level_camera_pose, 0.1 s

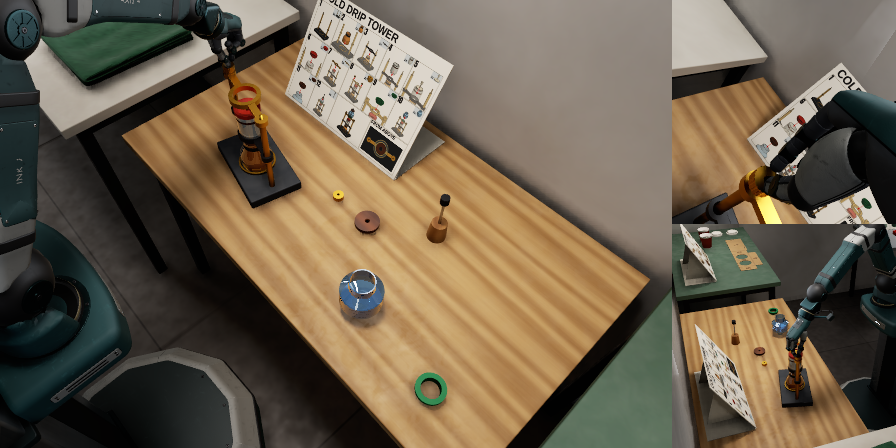R -231 695 908, -6 100 4, 46 -1 89, 0, tips 12 38 124, 16 58 126, 7 44 74. Base. Camera 966, 0 82 57, 100 0 0
R442674477494600504546499589000t500500500i500500500m500500500 B500500500

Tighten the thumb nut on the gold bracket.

R442680477482597515564500577008t508490503
